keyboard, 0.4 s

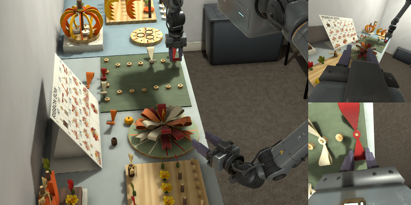R 81 1204 1950, 0 100 0, 100 0 10, 34. L 137 1034 1169, -62 1 78, 78 1 62, 49. Base. Camera 1255, -1 60 80, 100 2 0

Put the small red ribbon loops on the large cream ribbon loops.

R> a3 r34 s10 x4
